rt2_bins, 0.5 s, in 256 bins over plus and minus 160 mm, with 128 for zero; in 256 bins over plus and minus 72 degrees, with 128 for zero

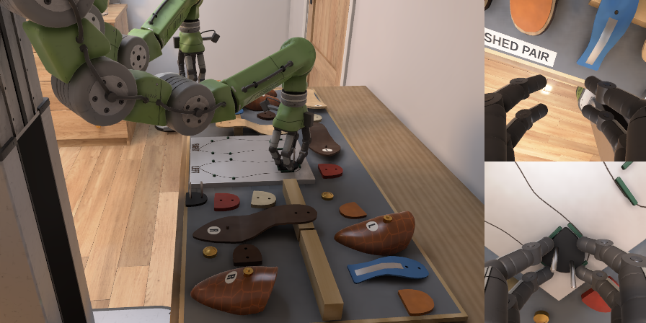R 490 110 43, -1 -1 -100, 67 74 -1, 24, tips 19 -19 146, 18 20 146, -18 19 146, -18 -22 146. L 247 471 129, 0 0 -100, 31 -95 0, 40, tips 18 28 146, 18 -28 146, -18 -28 146, -18 28 146. Base. Camera 300 -845 565, 7 87 -48, 100 -7 1

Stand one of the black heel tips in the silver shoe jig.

0 129 129 132 128 128 128 172 128 121 129 128 140 130 128 139 130 128 120 129 209 105 128 128 128 98 173 128 128 128 128 128 128 128 128 128 128 128 128 128 128 128
